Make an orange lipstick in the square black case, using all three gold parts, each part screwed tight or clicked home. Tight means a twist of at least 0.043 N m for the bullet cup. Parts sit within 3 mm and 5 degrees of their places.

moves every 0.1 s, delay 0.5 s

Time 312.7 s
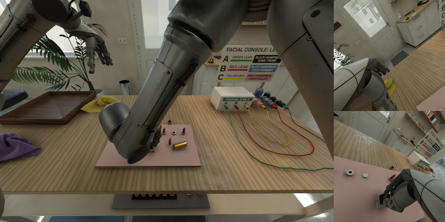C535 R483596329500600500555500583007t516537635i526562636m506559635r489554631e529481298 L435529372500600500495500400104t509510633i525388635m507387635r489387631e376535310

R502498498500470500500t500499500m500501500r500502500
R503498498500457500500i500501500m500502500
R504499499500448501500t500497499i500503499m500504500r500504500
R503500500500444501500t499494499i500507499m500509500r500509500
R503500500499443501500t499494500i499507500m500510500r500511500e570521525
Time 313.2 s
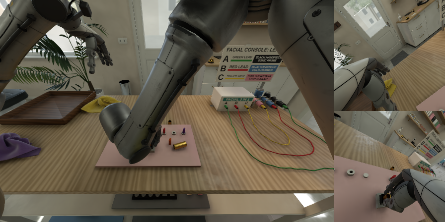C535 R483596329500600500550500587009t516536635i526563636m506559635r489554631e531480298 L435529372500600500495500400104t509510633i525388635m507387635r489387631e377535310

R502500501499444501500t499497500r500509500
R502499501499445501500r500508500e556521513
R502499501500453502500
R502499500500463502500
R502499500499479501500
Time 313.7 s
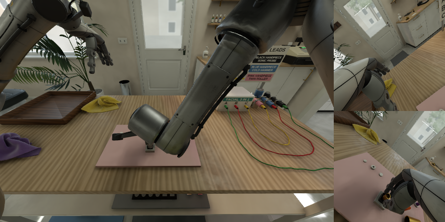C535 R483596329501600500471500596020t515531634i526568635m506566635r489562631e557484307 L435529372500600500495500400104t509510633i525388635m507387635r489387631e376535310

hold
hold
R501499499500500501500
hold
hold
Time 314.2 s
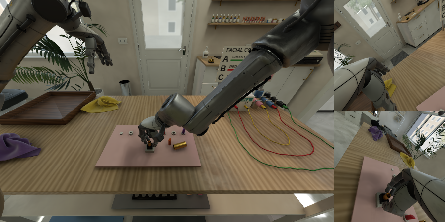C535 R483596330501600501411500545025t515530634i525571636m506571635r489572631e574491311 L434529372500600500495500400104t509510633i525388635m507387635r489387631e376535309

R501500499500502500500t500502500i500497500m500498500r500498500
R500500499500503500500t501505500i500493499m500495500r500495500
hold
Rt501504500i500494500m500495500r500495500
Rt501503500i500496500m500495500r500495500
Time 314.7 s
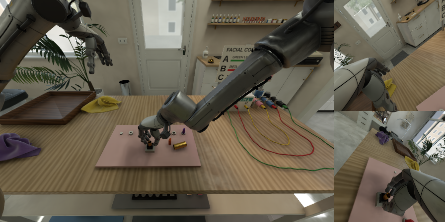C535 R483596330500600500409500542026t515530634i525571636m506571635r489572631e575491311 L435529372500600500495500400104t509510633i525388635m507387635r489387631e376535309

Rt500503500i500501500m500495500r500495500
Rt501503501m500495500r500495500
Rt500499500m500495500r500495500
Rm500495500r500495500
Rt501506498i499498499m500499499r500498500
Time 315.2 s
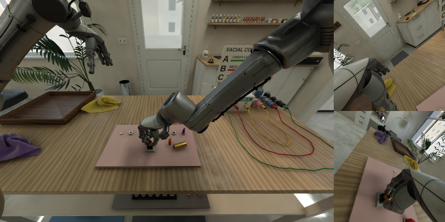C535 R483596330500600500410500544014t516535634i525564636m506565635r489566631e575491311 L435529372500600500495500400104t509510633i525388635m507387635r489387631e376535309

Rt501513497i499494498m500499498
R501499499500502500500t501515496i499493498m500499498
R501499499500511500500t501511497i499492498e494498499
R501499498500521500500t500510497i499491497
R500500497500527500500t500511496i498489496m500498499
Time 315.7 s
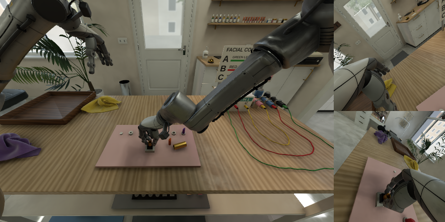C535 R483596330500600500410500544010t516536634i525566635m506558636r489558631e575491311 L435529372500600500495500400104t509510633i525388635m507387635r489387631e376535309

R500500497500528500500t501514495i498487496
R501500498501529500500t501517494i498487496m500497499e474492497
R501500498501529500500t501519493i498485495
R500500498501528499500t501521492i497483494m500497499
R500500498500528499500t502522491i497482493
